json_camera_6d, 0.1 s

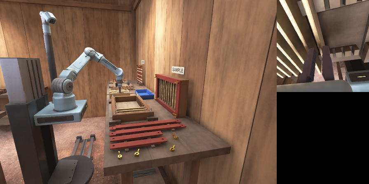R -192 -3 1369, -1 97 24, 22 24 -95, 14. Base. Camera 391, 0 -97 -23
{"arm": {"position": [-0.192, -0.003, 1.369], "rotation": [0.976, -0.047, 0.214, 0.219, 0.236, -0.947], "gripper": 0.014}, "base": [0.000, 0.000, 0.000]}

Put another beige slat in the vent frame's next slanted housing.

{"arm": {"position": [-0.193, 0.012, 1.374], "rotation": [0.976, -0.048, 0.214, 0.219, 0.226, -0.949], "gripper": 0.014}, "base": [0.000, 0.000, 0.000]}
